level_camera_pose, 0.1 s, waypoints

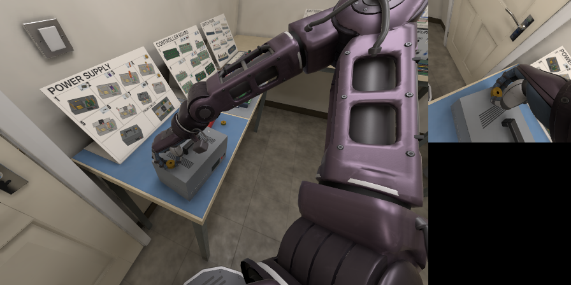R -116 352 265, 0 100 0, -100 0 -3, 16, tips 12 25 104, 20 54 105, 6 55 105, -8 34 48, -18 34 44. Base. Head -31 46. Camera 482, 0 72 70, 100 0 0
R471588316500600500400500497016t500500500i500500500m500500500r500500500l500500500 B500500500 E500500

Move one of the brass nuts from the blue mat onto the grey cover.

R471588316500600500412500547002t503517494i498491497m500491496r500501499l500501499 E504500
